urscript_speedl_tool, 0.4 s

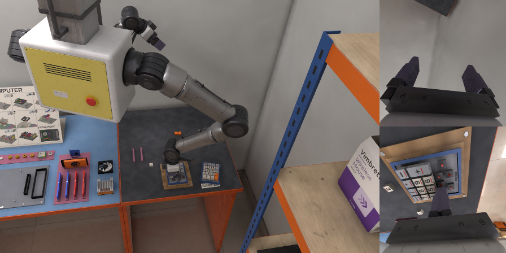R -3 1254 960, 0 100 0, 18 0 -98, 0. L -99 782 1352, 61 74 28, -43 1 90, 94. Base. Camera 1298, 5 70 71, 100 -7 0

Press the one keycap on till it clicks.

speedl(in_tool([0.015, -0.068, -0.063, 0.00, -0.01, -0.38]), a=5) # right
rq_move(187) # right
speedl(in_tool([0.000, 0.000, 0.000, 0.00, 0.00, 0.00]), a=5) # left
rq_move(0) # left
set_base([0.000, 0.000, 0.000])
